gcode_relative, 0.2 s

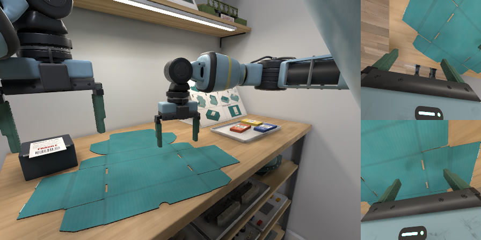R 532 -123 886, 0 1 -100, -33 -94 -1, 110. L 502 168 989, 0 0 -100, 0 -100 0, 110. Base. Camera 166 203 1086, 71 -65 -26, -68 -73 -1

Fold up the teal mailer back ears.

T1 G91 G1 X0.6 Y1.6 Z1.2 A-1.1 B-0.3 C0.0 S110.0
